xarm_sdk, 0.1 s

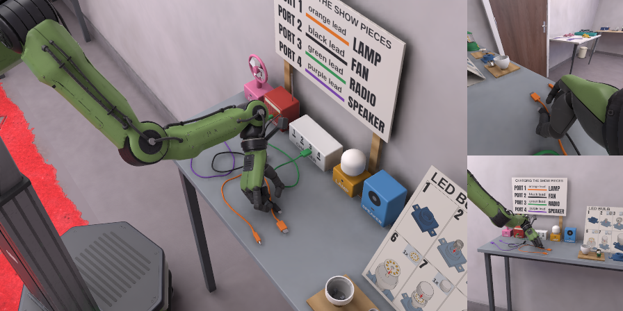R 294 -607 19, 8 -54 -84, -98 -18 2, 13, tips 17 27 107, 17 67 107, 6 43 75, -10 40 66. Base. Camera -347 -1154 1127, 47 49 -74, 66 -75 -8
arm.set_servo_cartesian([294.4, -607.2, 19.1, 178.4, -33.0, -78.9])
arm.set_gripper_position(116)
arm.move_thumb(17.3, 27.1, 106.7)
arm.move_index(17.4, 67.0, 107.3)
arm.move_middle(6.3, 43.4, 74.6)
arm.move_ring(-10.1, 40.2, 66.4)
base.move(0.0, 0.0, 0.0)

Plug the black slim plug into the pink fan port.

arm.set_servo_cartesian([295.4, -610.8, 6.8, 179.4, -32.4, -79.5])
arm.set_gripper_position(118)
arm.move_thumb(17.3, 26.7, 106.0)
arm.move_index(17.4, 67.1, 107.3)
arm.move_middle(6.3, 43.5, 74.7)
arm.move_ring(-9.3, 40.2, 66.0)
